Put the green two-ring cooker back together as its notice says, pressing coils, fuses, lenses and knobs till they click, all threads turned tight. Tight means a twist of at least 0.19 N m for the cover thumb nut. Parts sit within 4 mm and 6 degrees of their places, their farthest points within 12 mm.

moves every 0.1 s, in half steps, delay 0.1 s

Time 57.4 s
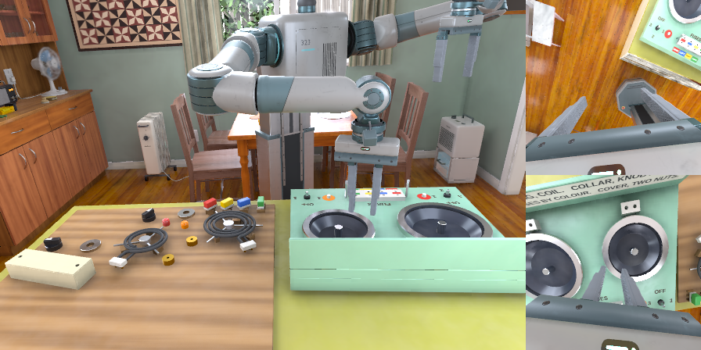C524 R547608425500600500407500537037e464536447 L644552522500600500411500454128e697499587

R366498510e382490535
R366498508e387488540
R366500508e388486546
R366500510e393486551
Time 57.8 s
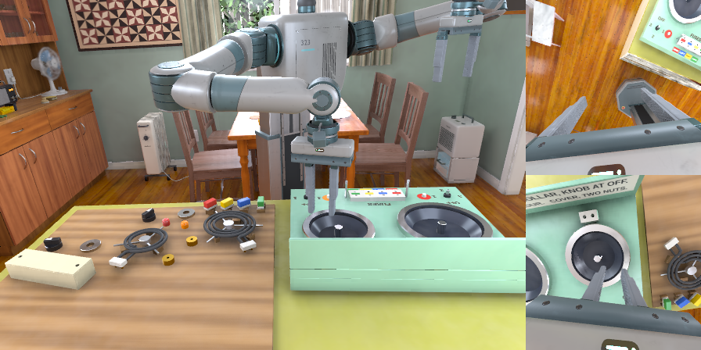C524 R524608426501600499407501537037e443534454 L644552522500600500411500454128e697499587

R366500510502498502500
R366498510
R366498510
R366498510500498500500
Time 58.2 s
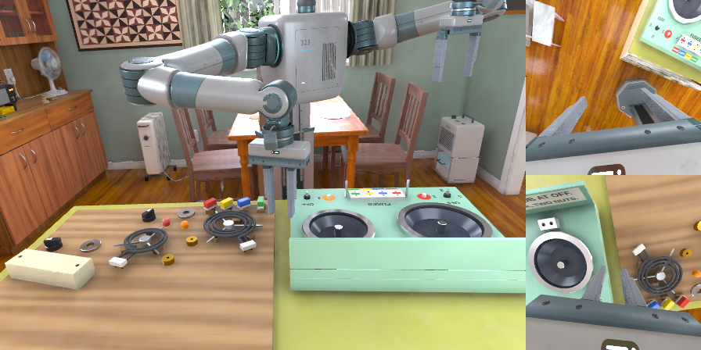C524 R500608427500600500407500536037e424531465 L643552522500600500411500454128e697499587

R366498510
R366498508500498500500
R368498508
R368496508
